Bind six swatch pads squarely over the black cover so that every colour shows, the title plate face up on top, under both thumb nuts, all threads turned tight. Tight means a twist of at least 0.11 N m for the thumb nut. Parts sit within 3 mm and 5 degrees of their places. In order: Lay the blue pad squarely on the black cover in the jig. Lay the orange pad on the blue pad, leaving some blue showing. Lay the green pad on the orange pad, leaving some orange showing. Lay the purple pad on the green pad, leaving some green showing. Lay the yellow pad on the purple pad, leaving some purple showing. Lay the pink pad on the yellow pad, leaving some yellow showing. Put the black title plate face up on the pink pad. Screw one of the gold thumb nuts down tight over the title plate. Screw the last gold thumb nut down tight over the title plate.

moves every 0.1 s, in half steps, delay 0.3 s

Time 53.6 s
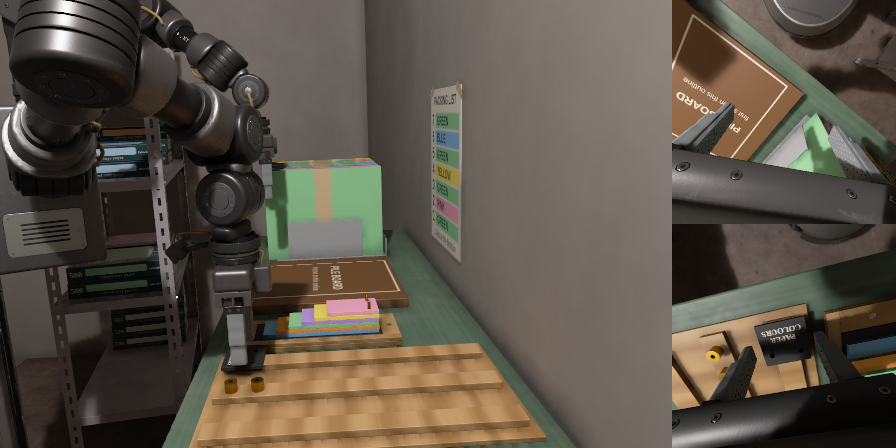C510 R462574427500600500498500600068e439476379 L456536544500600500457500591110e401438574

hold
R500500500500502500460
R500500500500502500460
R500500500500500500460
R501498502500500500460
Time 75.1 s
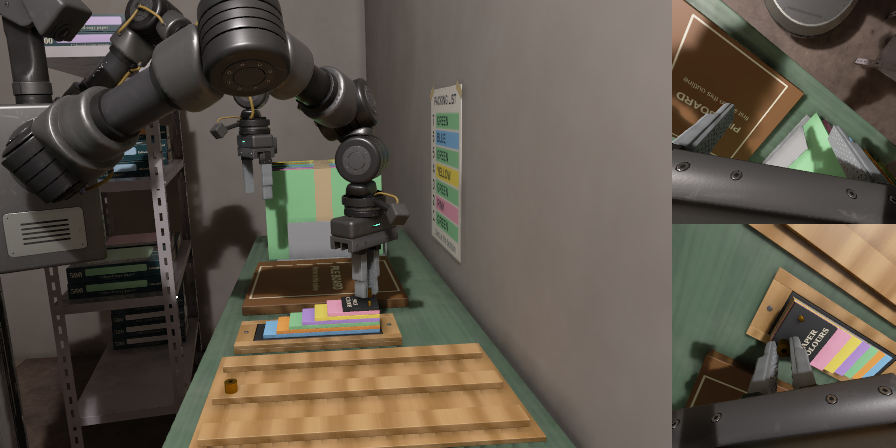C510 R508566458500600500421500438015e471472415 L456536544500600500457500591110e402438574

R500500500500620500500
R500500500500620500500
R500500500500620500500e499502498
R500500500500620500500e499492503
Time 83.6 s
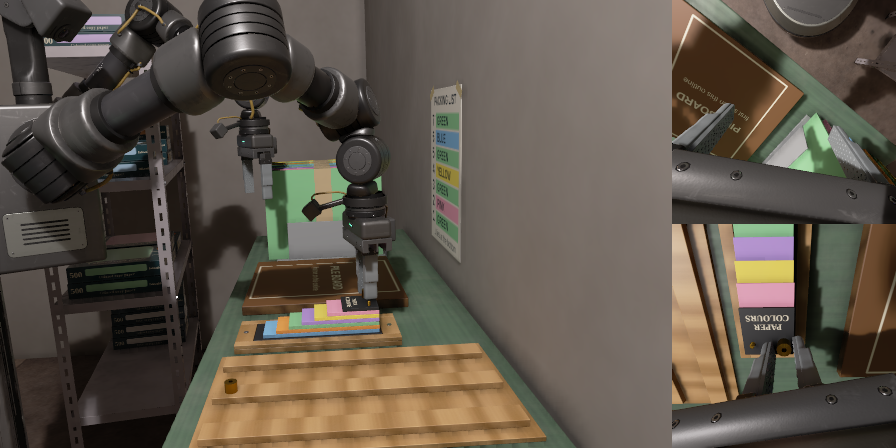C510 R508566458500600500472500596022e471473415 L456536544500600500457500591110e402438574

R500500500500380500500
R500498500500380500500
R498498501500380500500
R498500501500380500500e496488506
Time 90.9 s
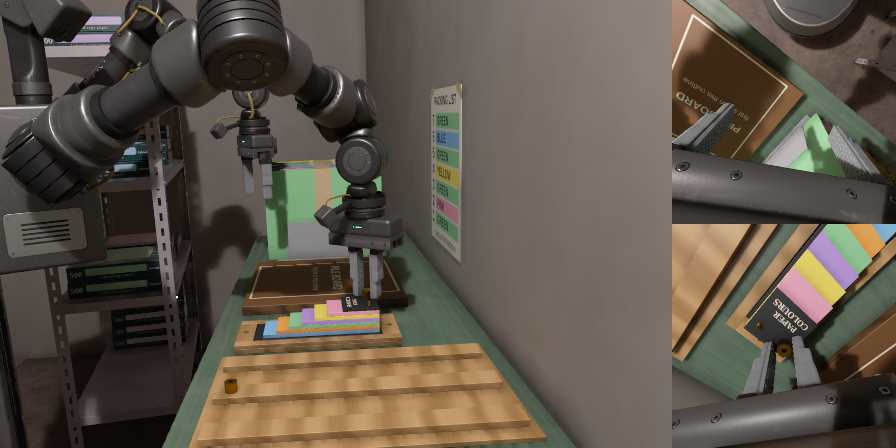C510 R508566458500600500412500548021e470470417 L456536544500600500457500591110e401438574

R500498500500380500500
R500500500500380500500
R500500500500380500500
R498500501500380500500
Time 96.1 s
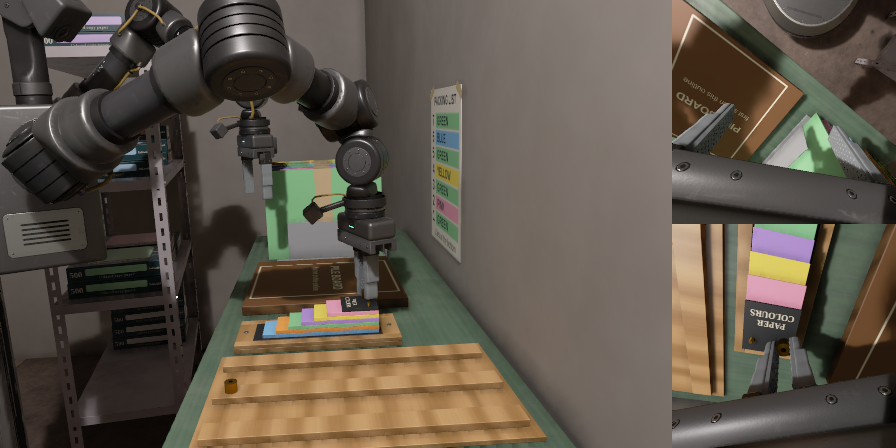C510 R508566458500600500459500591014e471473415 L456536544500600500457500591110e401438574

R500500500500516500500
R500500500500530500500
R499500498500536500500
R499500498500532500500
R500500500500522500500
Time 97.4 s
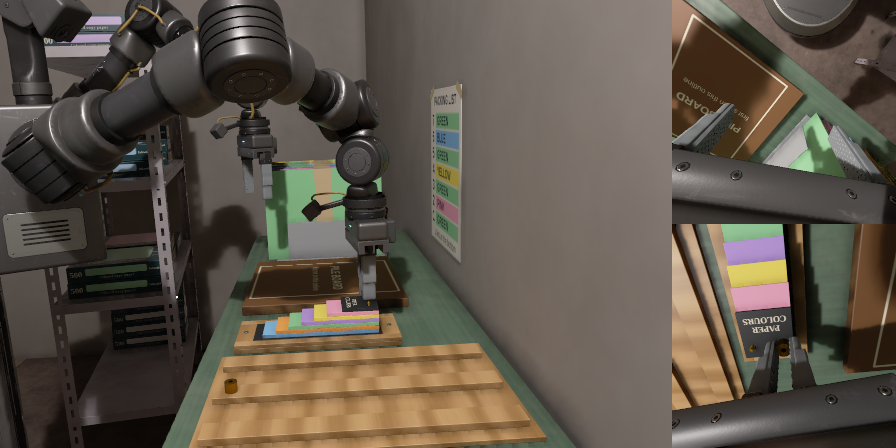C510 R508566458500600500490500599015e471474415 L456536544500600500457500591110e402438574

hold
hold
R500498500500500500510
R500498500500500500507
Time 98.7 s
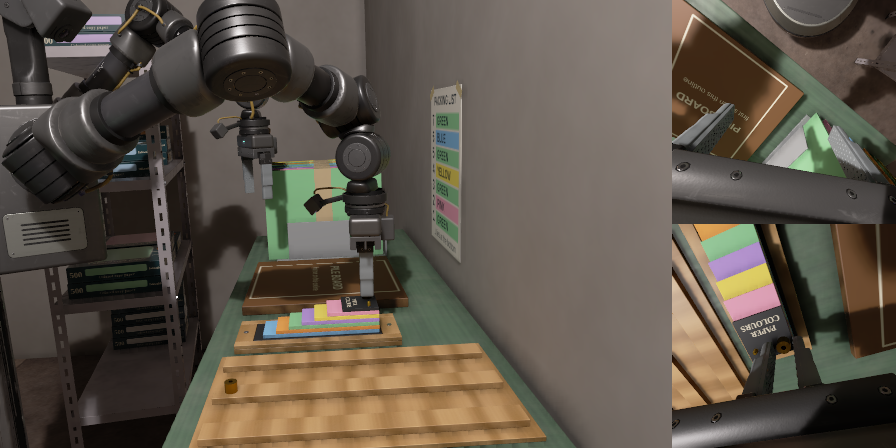C510 R508564458500600500509500600022e470473415 L456536544500600500457500591110e401438574

R451502443500412500500e457498443
R453502449500408500500e457496449
R454500452498408501500
R456500452498408501500e460498457
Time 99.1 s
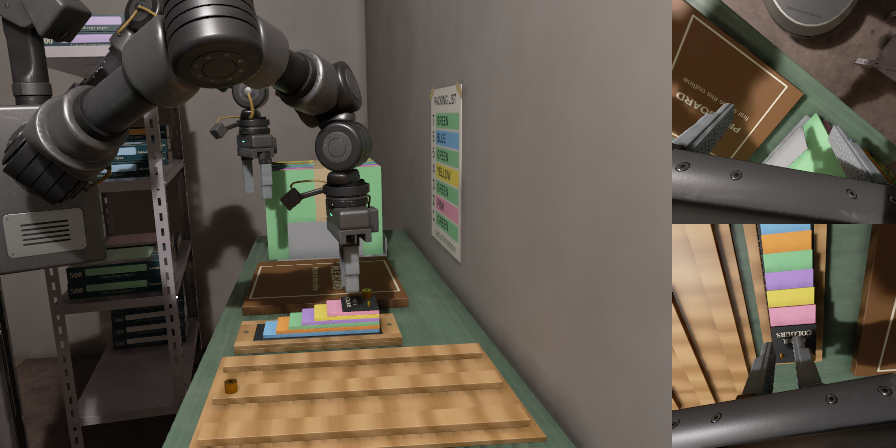C510 R499560449500600500477500597024e463470404 L456536544500600500458500591110e401438574

R456500452498410501500e458498457
R456500452500410500500e452494459
R456500452500408500500e450498458
R456500452498408501500e450492466
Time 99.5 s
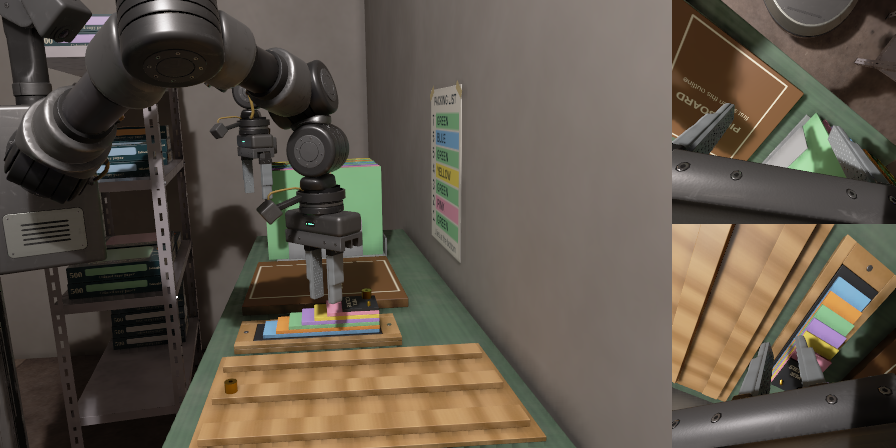C510 R490561439500600500423500564027e454470394 L456536544500600500457500591110e401438574

R456500452498408501500e450496466
R456500452498408501500e448486471
R457500454500410500500e446490472
R456500452498408501500
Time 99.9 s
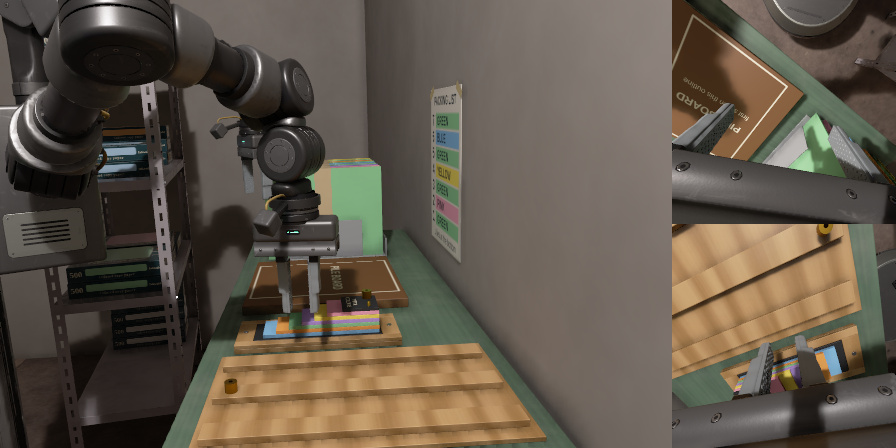C510 R481561429500600500400500507027e444469385 L456536544500600500457500591110e402438574

R453500450498408501500
R455504448498410501500
R449514445500420500500
R449526444500434500500
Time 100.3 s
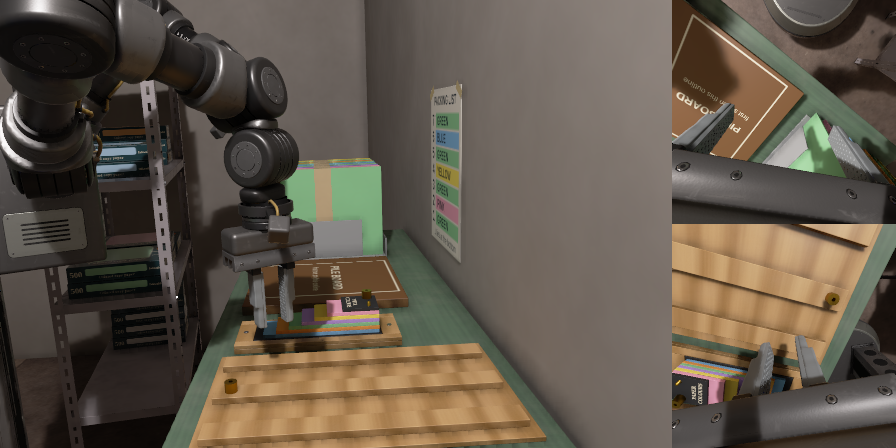C510 R473561419500600500416500446027e433468379 L456536544500600500457500591110e402438574

R462532458498458501500
R480532479
R494522494
hold
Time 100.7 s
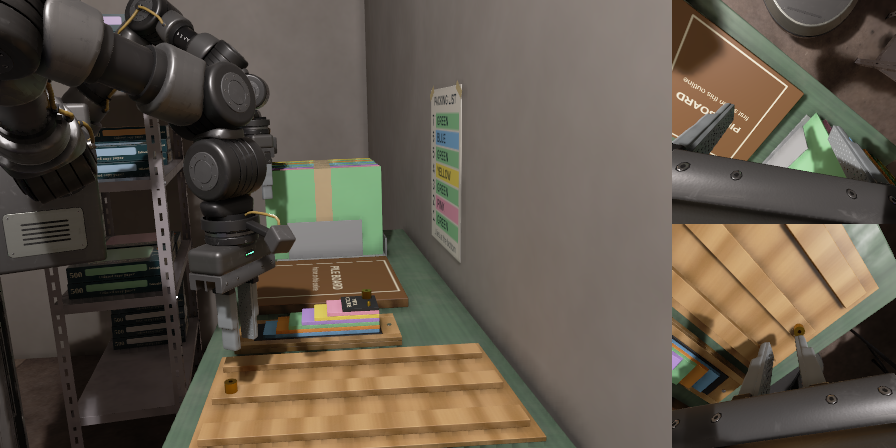C510 R463564408501600500458501409027e420468373 L456536544500600500457500591110e402438574

R500500500500500500500
hold
hold
R501508502
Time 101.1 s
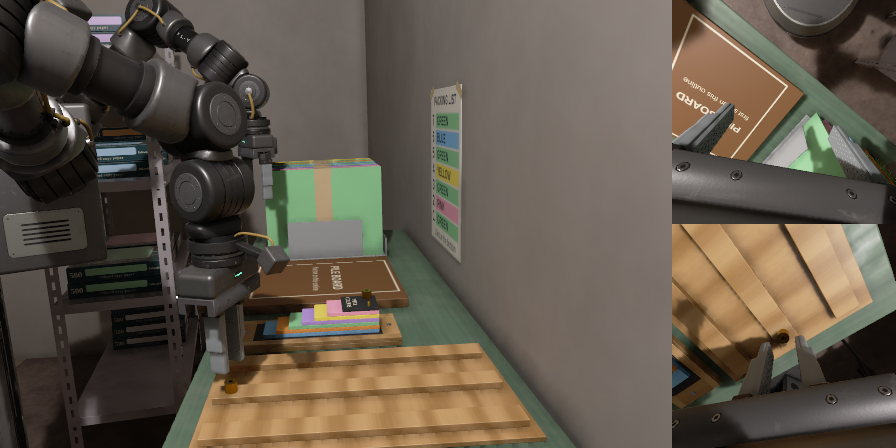C510 R460568406500600500465500406027e418469372 L456536544500600500457500591110e401438574

R501518502
R500530500
R500534500
R500530500
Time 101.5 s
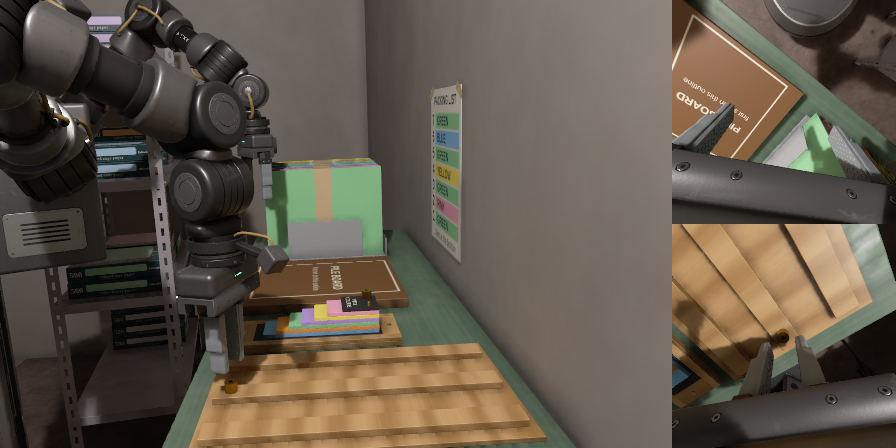C510 R460569406500600500465500406027e419469372 L456536544500600500457500591110e401438574

R498522501500500500473
R500510500
hold
hold
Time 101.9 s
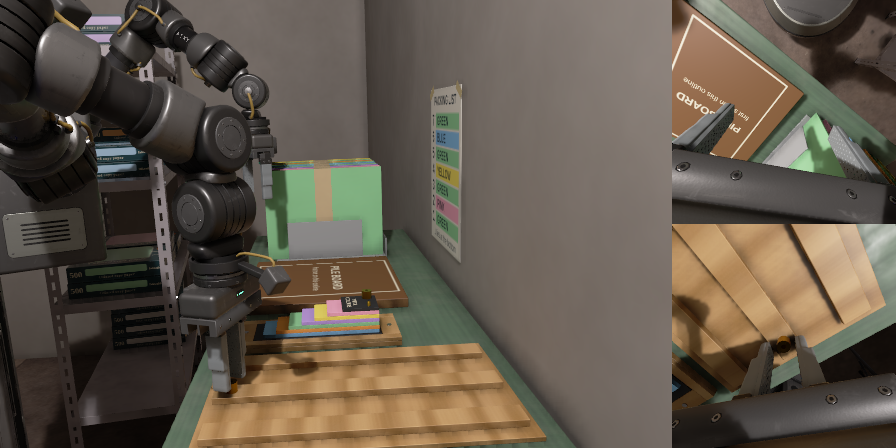C510 R460575406500600500465500406027e421474371 L456536544500600500457500591110e401438574

hold
R498488501
R501472502500498500500
R504442505500490500500
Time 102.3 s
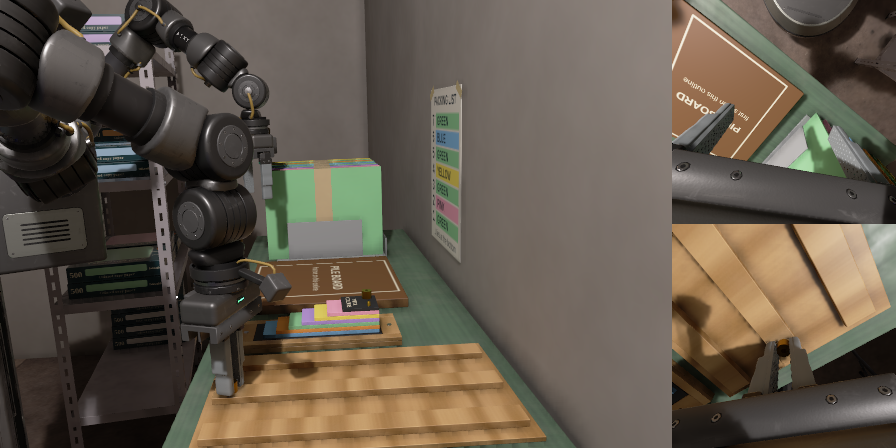C510 R460576406500600500465500406014e422475371 L456536544500600500457500591110e401438574

R510422509500478500500
R519422519500456500500
R531436529501432502500e518470521
R542458536501420502500e540482524
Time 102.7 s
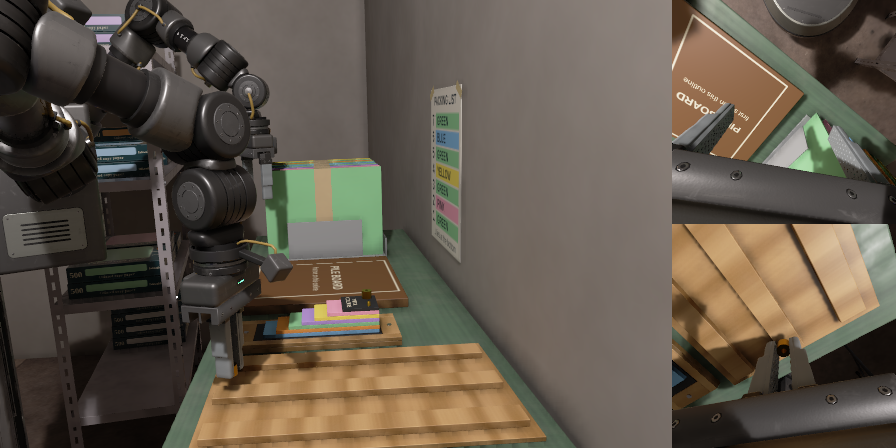C510 R461569406500600500469500405014e420471372 L456536544500600500457500591110e401438574

R546476541500416500500
R547492543500416500500
R547498545500414500500
R547500545500416500500
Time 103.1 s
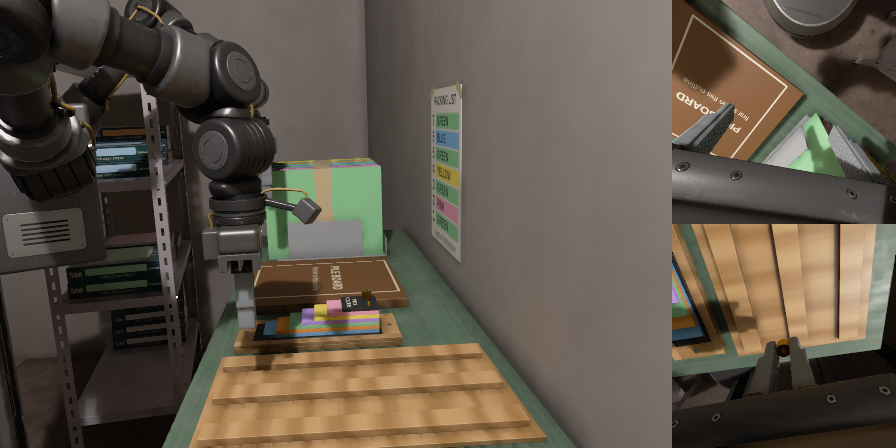C510 R468557412500600500515500401014e422465376 L456536544500600500457500591110e401438574

R547500545502416499500
R547500543502414499500
R547500543502414499500
R547500543500414500500
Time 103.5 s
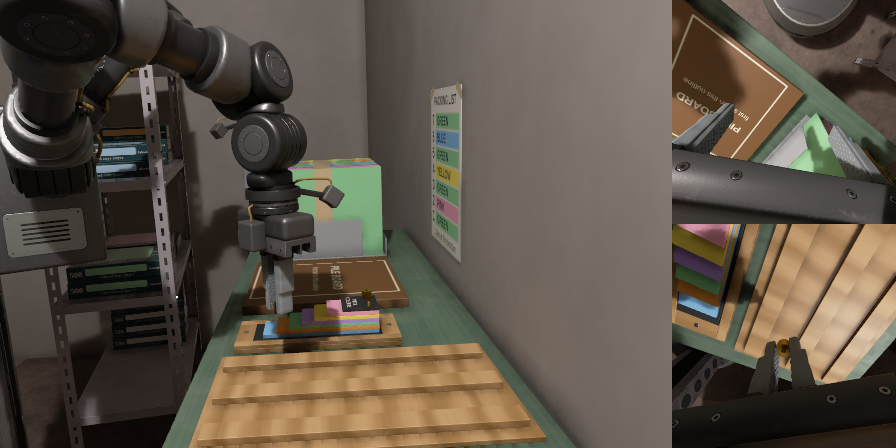C510 R477556421499600499568500427014e434464382 L456536544500600500457500591110e401438574

R547500545500416500500
R547500545502416499500
R547500543502416499500
R548500543501414497500
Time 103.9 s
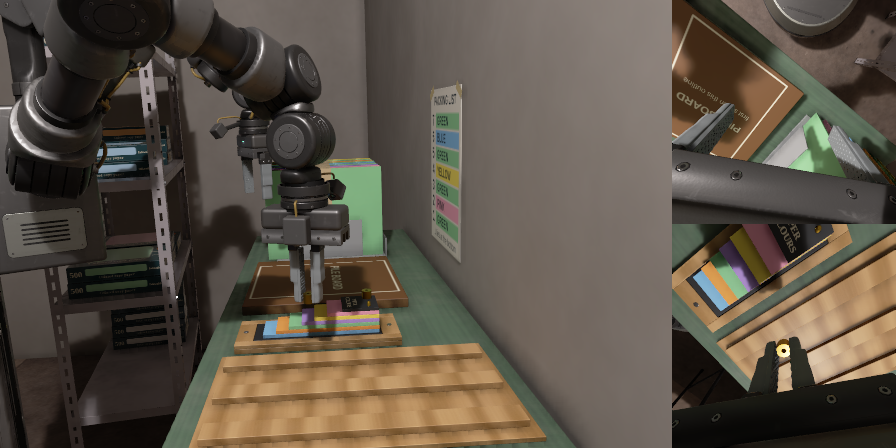C510 R487557430499600499597501477014e444460391 L456536544500600500458500591110e401438574

R550500546499416498500
R556500551500428500500
R559500554500440500500
R547502545502464499500
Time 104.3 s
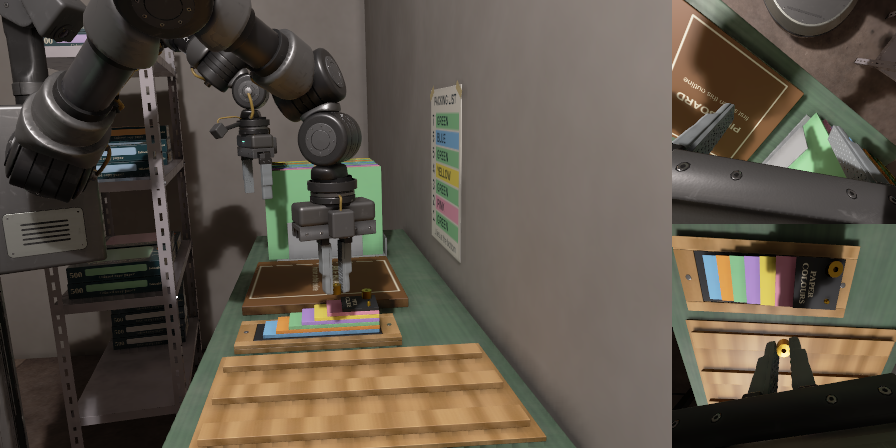C510 R496557439500600500593500536014e453456403 L456536544500600500457500591110e401438574

R531500529502484499500
R515500514
hold
R500498500499500498500
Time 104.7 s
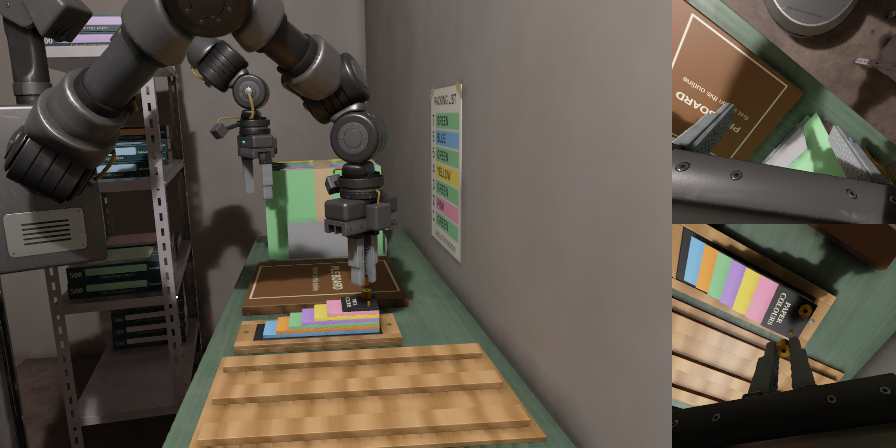C510 R507557448499600500575501566014e461454417 L456536544500600500457500591110e401438574

hold
hold
R500514500
R500530500
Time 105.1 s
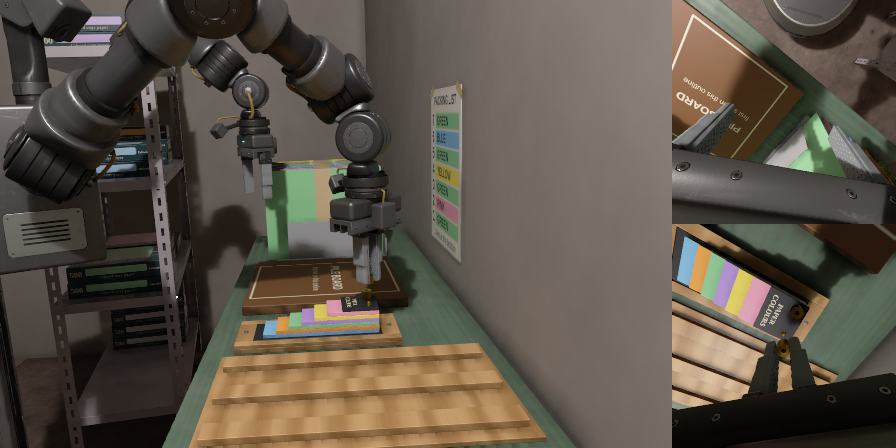C510 R508557449500600500575500567014e462454419 L456536544500600500458500591110e402438574

R499536498
R499532498
R498524501
R498518501
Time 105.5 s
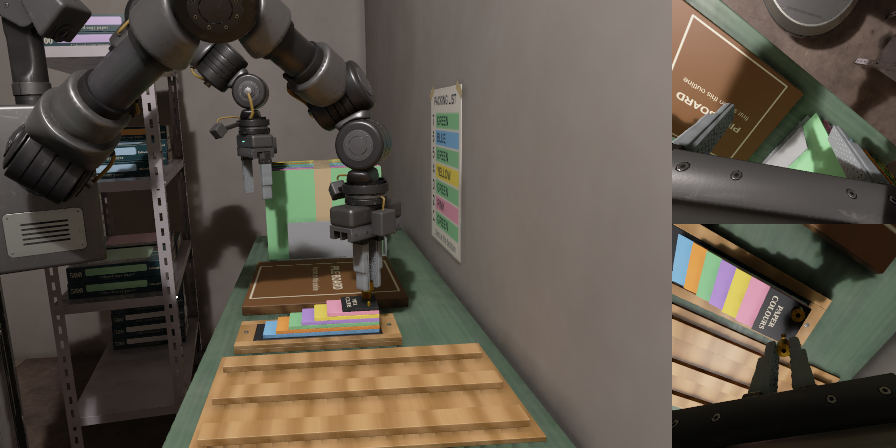C510 R508561449500600500575500567014e463456419 L456536544500600500457500591110e402438574

hold
R500504500
hold
hold
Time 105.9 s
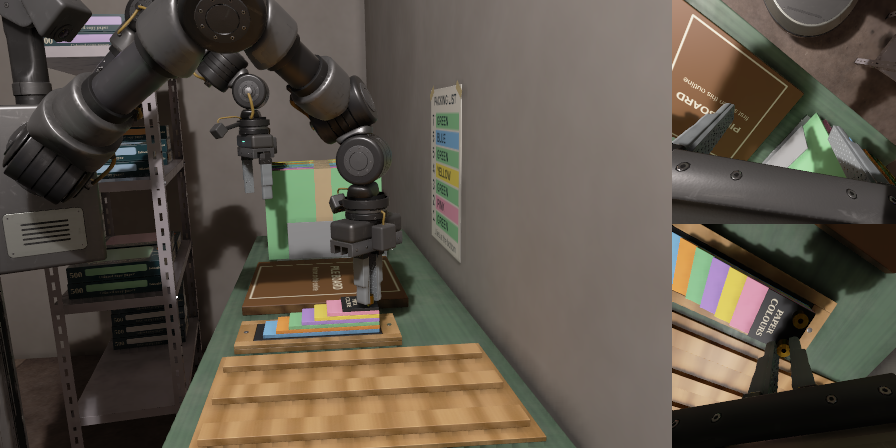C510 R508566449500600500575500566014e465459419 L456536544500600500457500591110e402438574

R500502500500516500500
R500502500500538500500
R500502500500572500500
R500502500500600500500
R500502500500618500500
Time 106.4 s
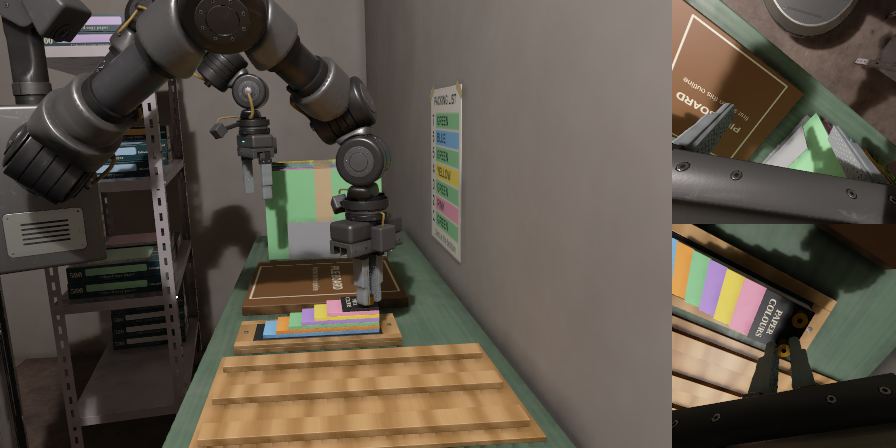C510 R508566449500600500579500561014e465459419 L456536544500600500457500591110e402438574

R500502500500622500500e504522480
R500502500500622500500
R500502500500620500500
R500502500500622500500
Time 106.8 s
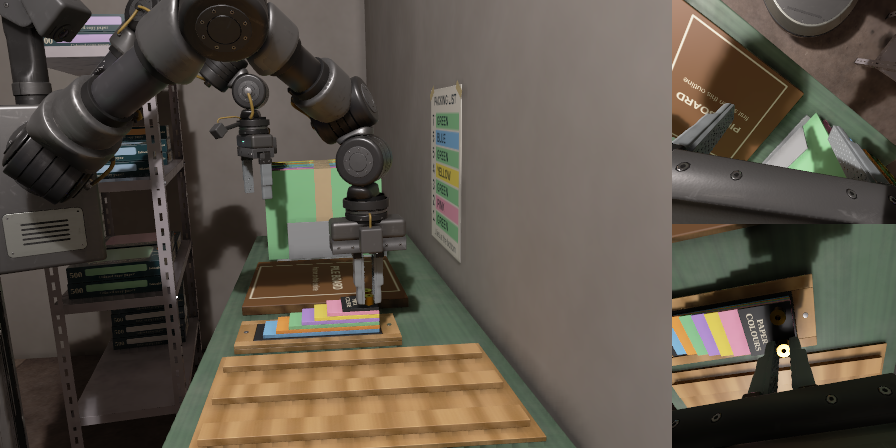C510 R508566449500600500600500497014e466461417 L456536544500600500457500591110e402438574

R500500500500622500500
R500500500500620500500
R500500500499620498500e504524486
R499500503499622498500
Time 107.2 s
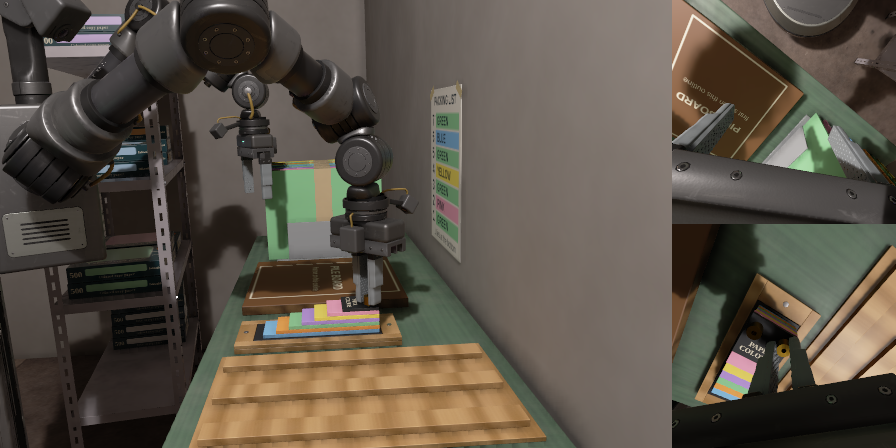C510 R508566449500600500565500424014e466465414 L456536544500600500457500591110e402438574

R501500502500620500500
R501500502500620500500
R500500500500620500500
R498500501500620500500
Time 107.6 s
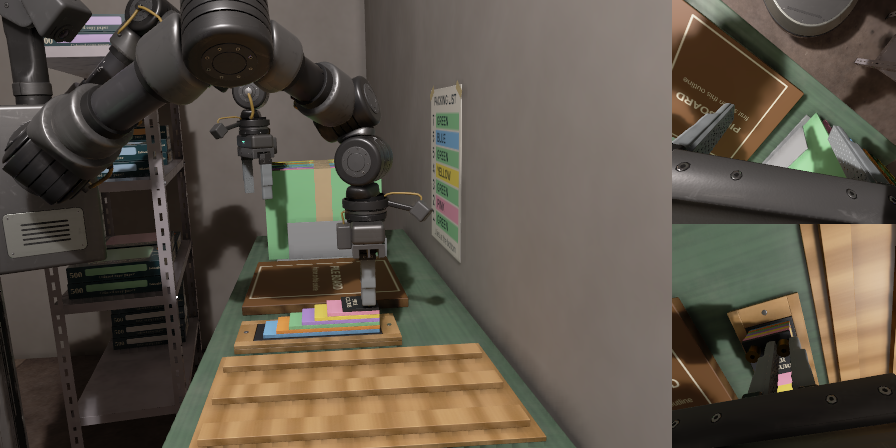C510 R508566449500600500486500401014e467469411 L456536544500600500457500591110e401438574

R500500500500622500500
R500500500500620500500e503518490
R500500500499620498500e501506497
R501500502499620498500
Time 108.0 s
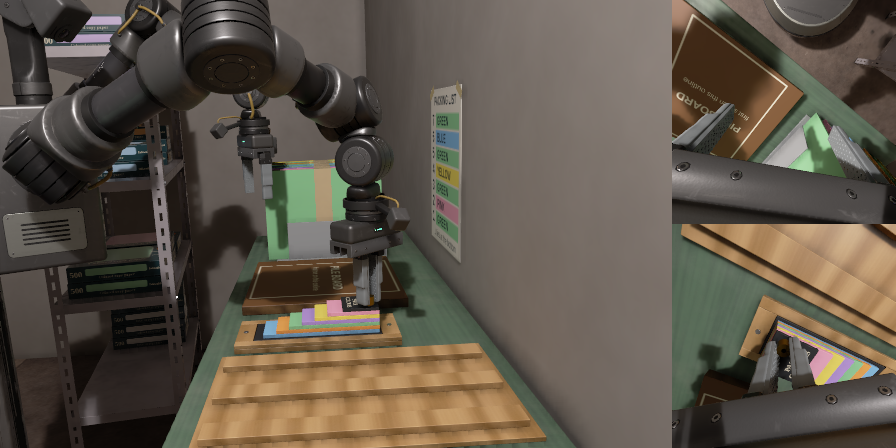C510 R508566449500600500417500443014e467471410 L456536544500600500457500591110e401438574

R500500500500620500500
R500500500500620500500e500500500
R500500500500618500500
R500500500500620500500
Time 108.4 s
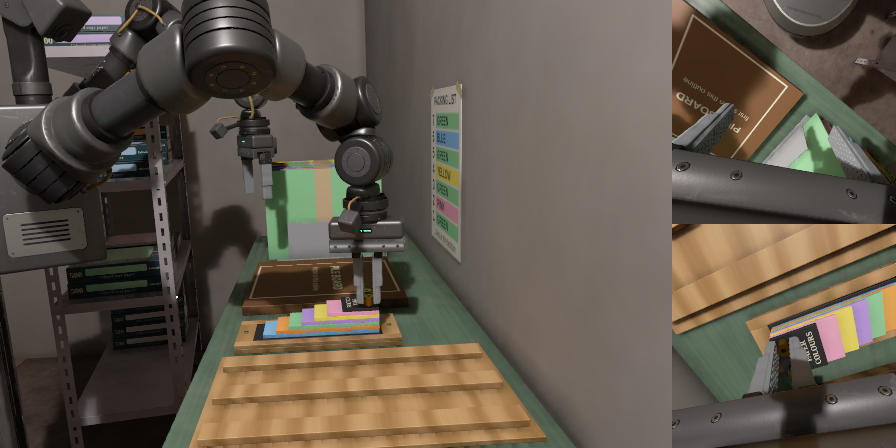C510 R508566449500600499403500524014e468473409 L456536544500600500457500591110e402438574

R500500500500620500500
R500500500500612500500
R500500500499596498510e499494503
R500500500499560498507
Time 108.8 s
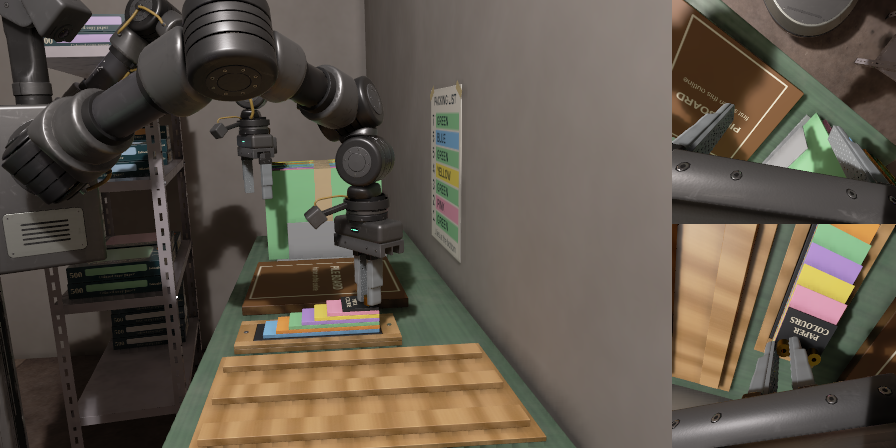C510 R508566449500600500452500588014e468473409 L456536544500600500457500591110e402438574

R500500500500526500500
hold
R500500500500498500500
R500500500500482500500
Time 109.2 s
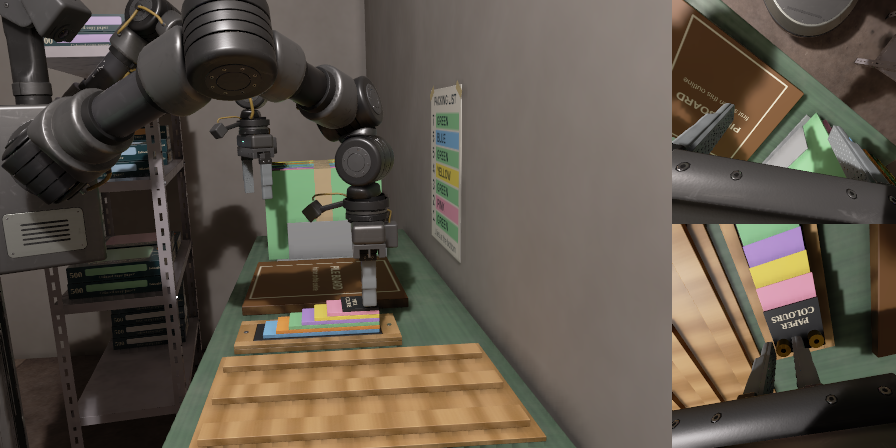C510 R508566449500600499505501600021e468473409 L456536544500600500457500591110e401438574

R498500501500462500500
R498498501500430500500
R501498502500400500500
R501498502500384500500
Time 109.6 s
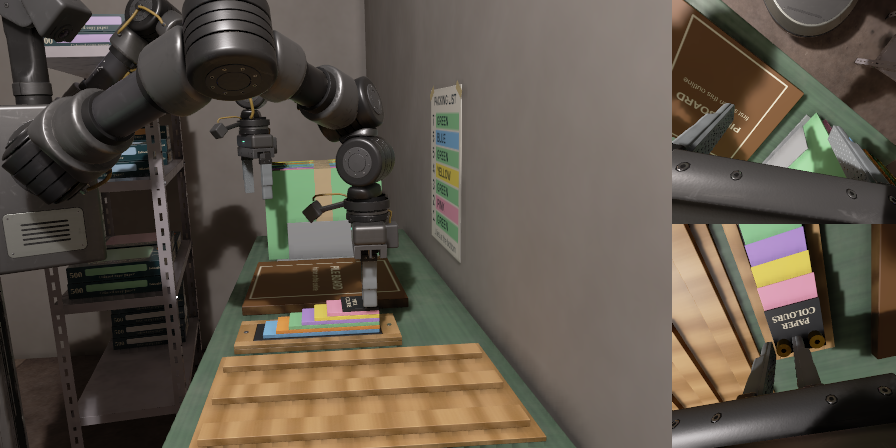C510 R508566449500600500498500600021e468473409 L456536544500600500457500591110e401438574

R500500500500380500500
R498500501500380500500
R498500501500378500500
R498500501500380500500
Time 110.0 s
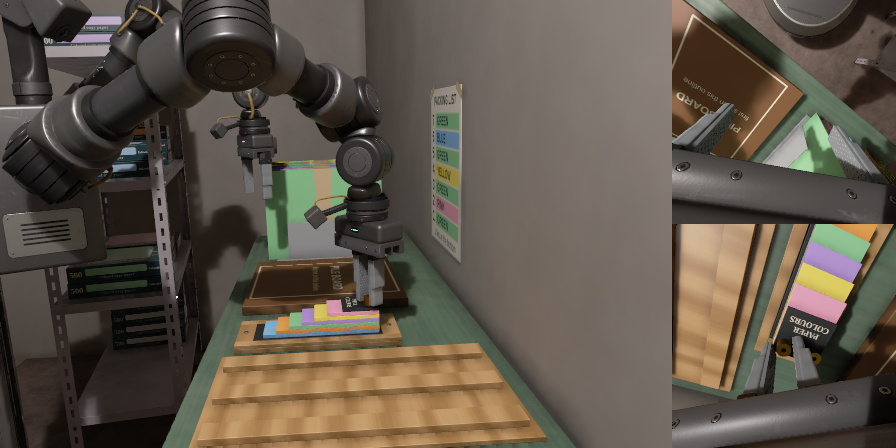C510 R508566449500600500436500577021e467470411 L456536544500600500457500591110e401438574

R498500501500380500500
R500498500500380500500
R500498500500378500500
R500498500500378500500
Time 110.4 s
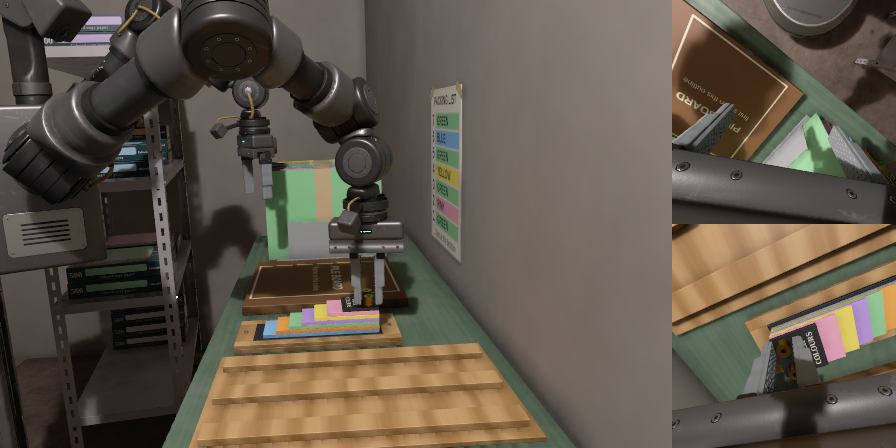C510 R508566449500600500400500504021e467467413 L456536544500600500457500591110e401438574

R498500501500378500500
R498500501500382500500e497488510
R499500498500380500500
R500498500500380500500
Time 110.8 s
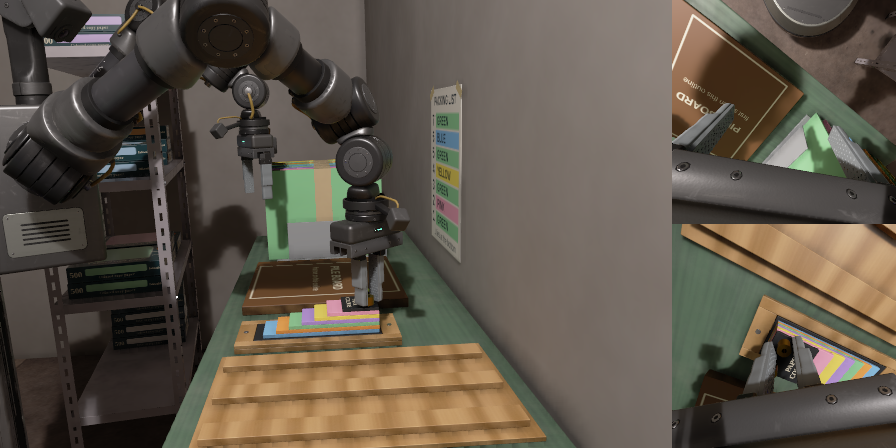C510 R508566449500600500431500428021e466463415 L456536544500600500457500591110e401438574

R500498500500380500500
R500500500500380500500e501498502
R499500498500380500500
R499500498500380500500e501506491
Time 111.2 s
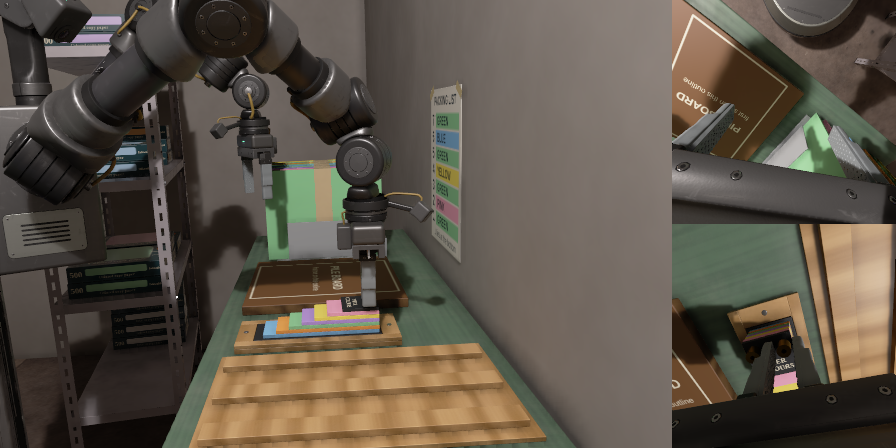C510 R508566449500600500507500400021e465460418 L456536544500600500457500591110e401438574

R500500500500380500500
R500500500500380500500e501500502
R500500500500380500500e500502500
R500500500500378500500
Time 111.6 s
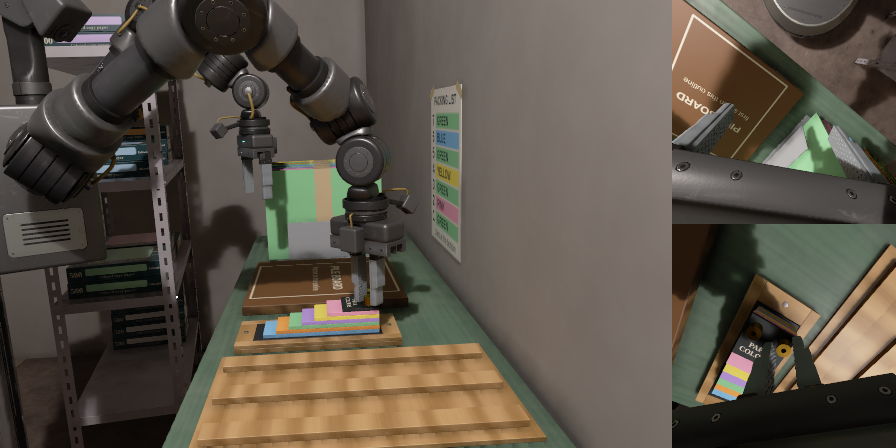C510 R508566449500600500578500438021e465459419 L456536544500600500457500591110e402438574

R500500500500380500500e501504497
R500498500500390500500
R500500500500404500500e501498502
R500500500500440500500
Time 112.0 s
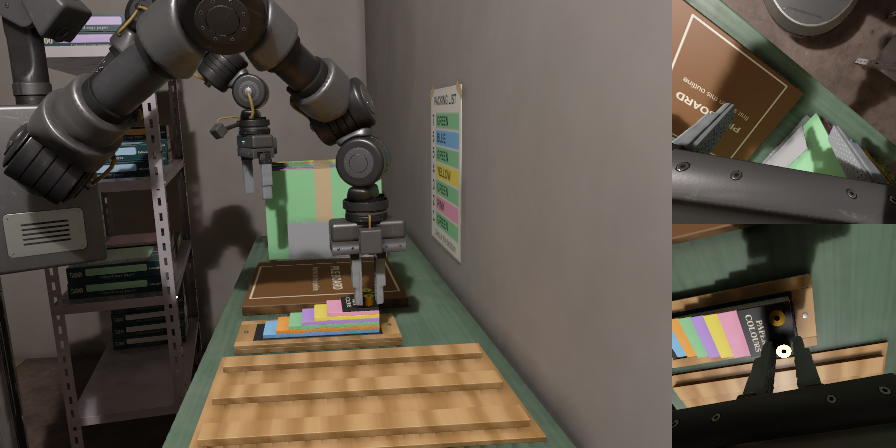C510 R508566449500600500599500517021e465459419 L456536544500600500457500591110e401438574

hold
R500500500500496500500
R500498500500500500479
hold
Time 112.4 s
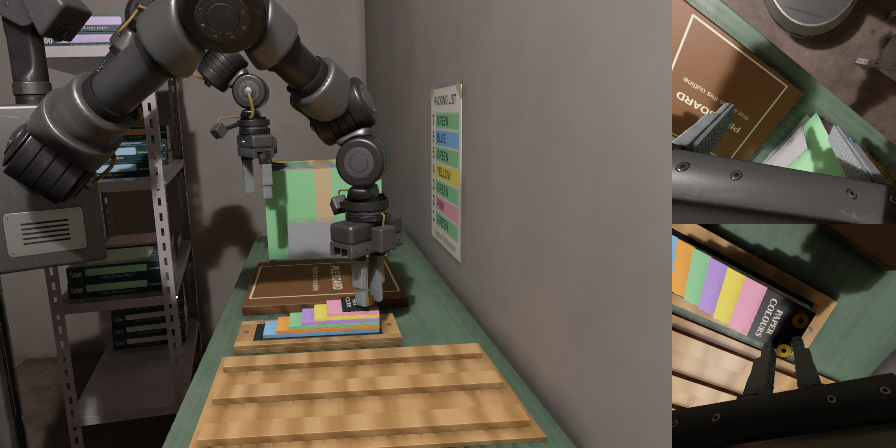C510 R508566449500600500575500566021e465459419 L456536544500600500457500591110e402438574

hold
hold
hold
hold
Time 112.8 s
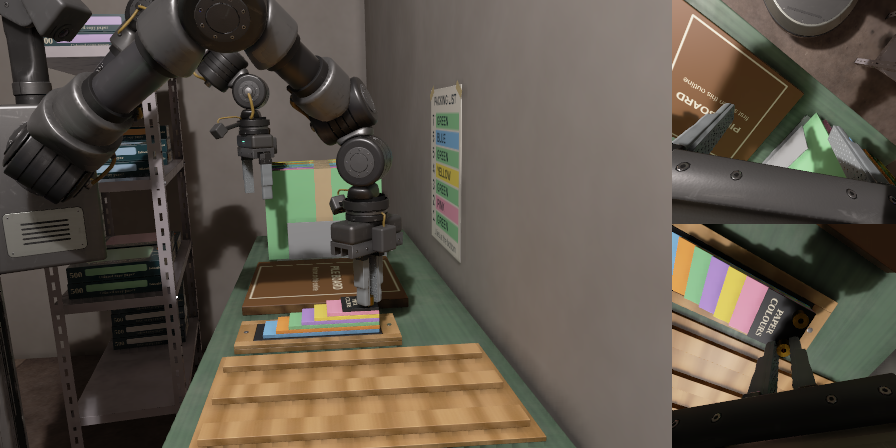C510 R508566449500600500575500566014e465458419 L456536544500600500457500591110e402438574

R498500501500516500500
R498502501500538500500
R498502501500572500500
R498502501500600500500
R500502500500618500500
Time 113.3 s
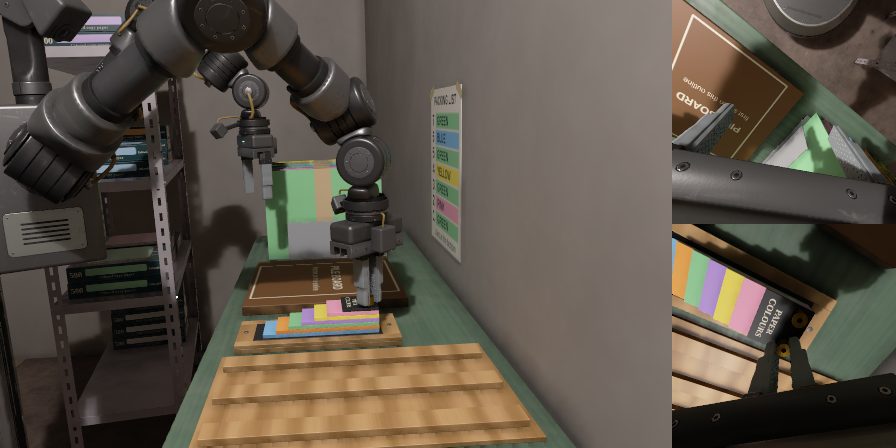C510 R508566449500600500579500561014e465459419 L456536544500600500457500591110e402438574

R500502500500622500500e504524482
R500502500500622500500
R500500500500620500500
R501500502500622500500
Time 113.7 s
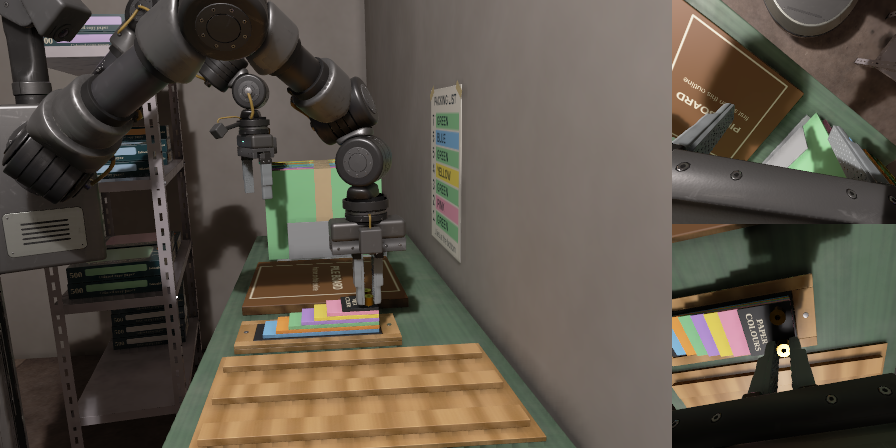C510 R508566449500600500600500497014e466461417 L456536544500600500457500591110e402438574

R501500502500622500500
R501500502500620500500
R500500500500622500500e503522484
R500500500500620500500
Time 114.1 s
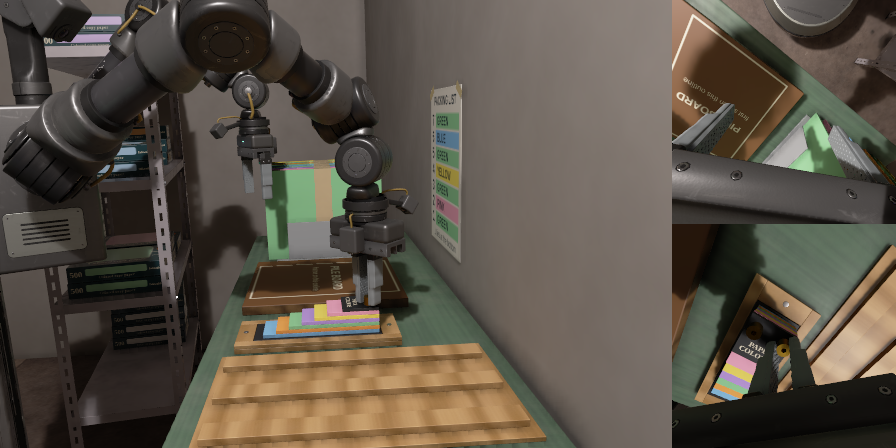C510 R507566449500600500565500424014e466465414 L456536544500600500457500591110e402438574

R500500500500620500500
R500500500500620500500
R501500502500622500500
R500500500500622500500
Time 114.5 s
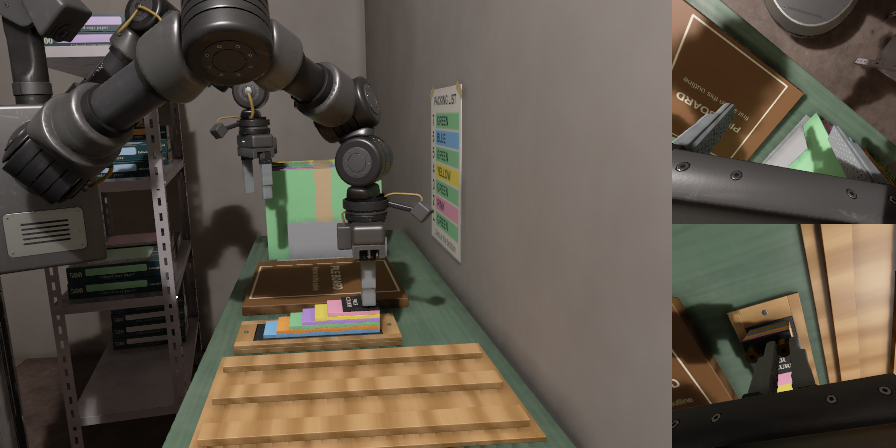C510 R508566449500600500487500401014e467468411 L456536544500600500457500591110e402438574

R500500500500620500500e503520490
R500500500500620500500
R501500502500620500500
R500500500500620500500e501498504
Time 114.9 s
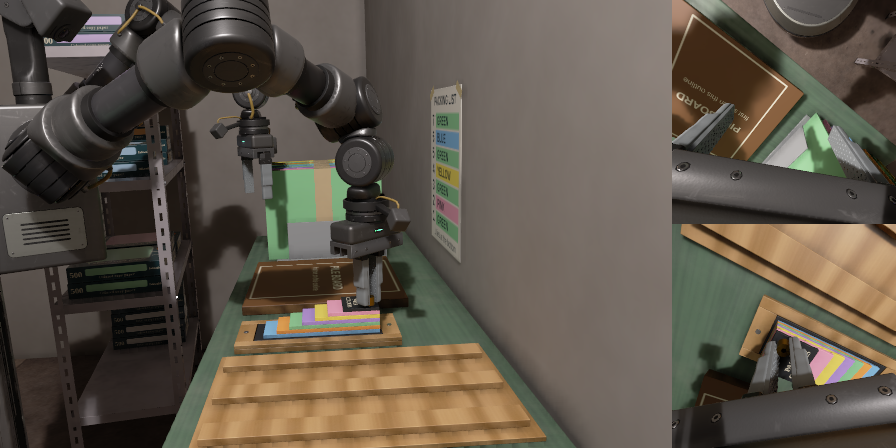C510 R508566449500600500417500444014e467471410 L456536544500600500457500591110e402438574

R500500500500620500500
R498500501500620500500
R500500500500620500500e499494503
R500500500500622500500
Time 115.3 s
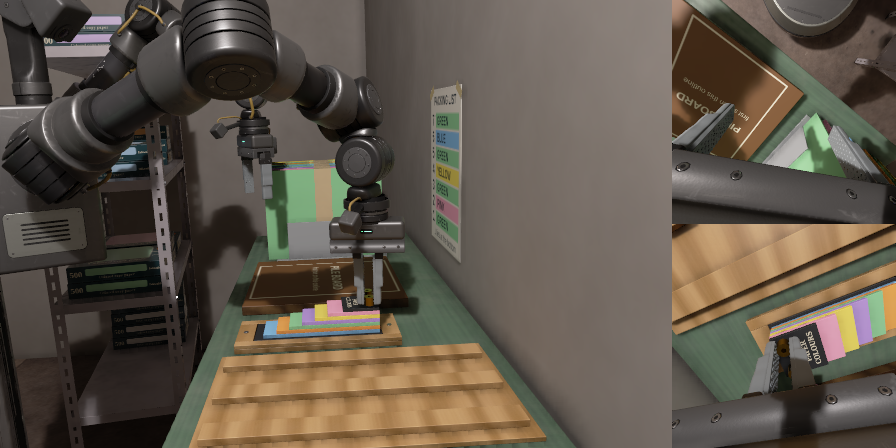C510 R508566449500600500403500523014e468473409 L456536544500600500457500591110e402438574

R500500500500620500500
R500500500500610500500
R500500500500596500510
R500500500500560500507
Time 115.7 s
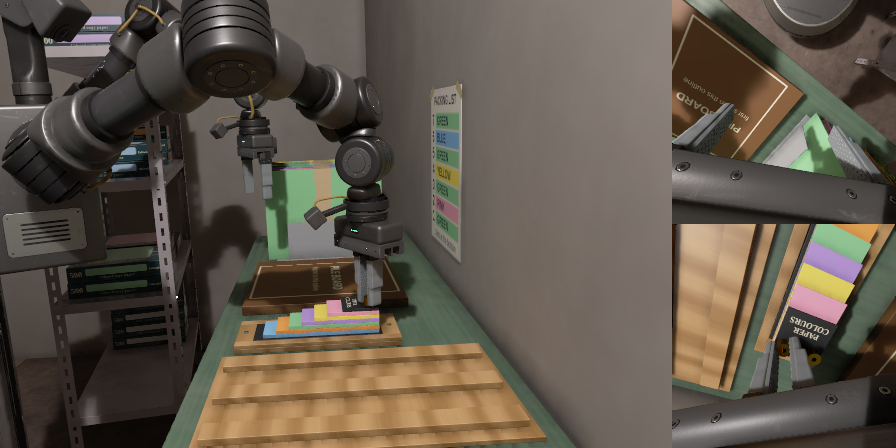C510 R508566449500600500452500588014e467472409 L456536544500600500457500591110e402438574

hold
R500500500500504500500
R498500501500498500500
R498500501500484500500
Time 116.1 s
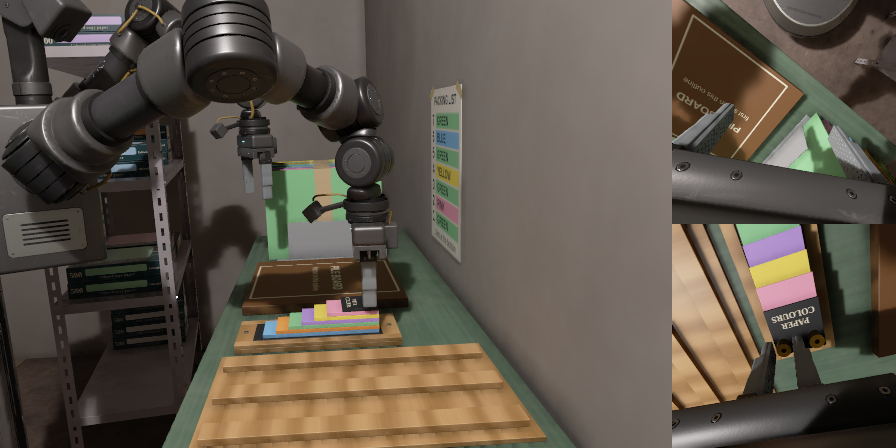C510 R508566449500600500506500600021e468474408 L456536544500600500457500591110e402438574

R500498500500462500500
R501498502500428500500e501498504
R500500500500400500500
R498500501500384500500
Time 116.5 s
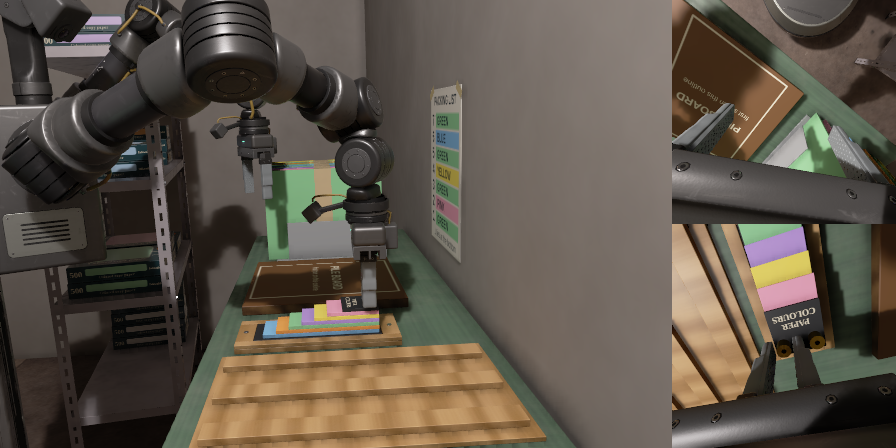C510 R508566449500600500499500600021e468474408 L456536544500600500457500591110e401438574

R498500501500380500500
R498498501500380500500
R500498500500380500500
R500498500500380500500e499488509
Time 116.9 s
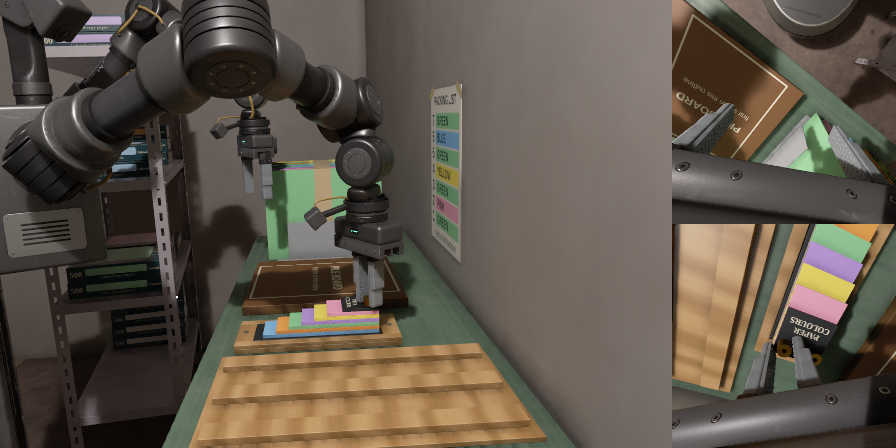C510 R508566449500600500435500576021e467473409 L456536544500600500457500591110e401438574

R499500503500380500500
R498500501500380500500
R500500500499380498500
R500500500499378498500
